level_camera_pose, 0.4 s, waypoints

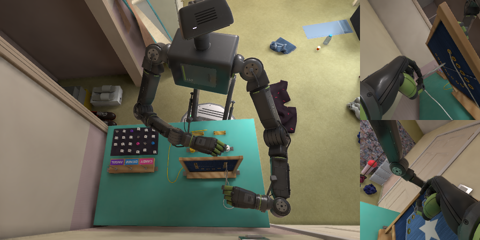R 61 952 260, 66 70 -29, 68 -71 -17, 6, tips 17 32 106, 18 62 108, 7 43 74, -10 40 66, -22 39 59. L 55 965 93, -71 66 25, 66 74 -12, 0, tips 18 -37 106, 20 -52 108, 7 -45 63, -10 -43 56, -22 -42 50. Base. Camera 1206, -13 91 41, 99 14 0
R515738315566570471568429483006t500500500i500500500m500500500r500500500l500500500 L514741273429566525566574488000t500500500i500500500m500500500r500500500l500500500 B500500500

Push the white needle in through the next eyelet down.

R515738315566570471568429483005r500500499l501500499 Lt502492497i501510493l501500500
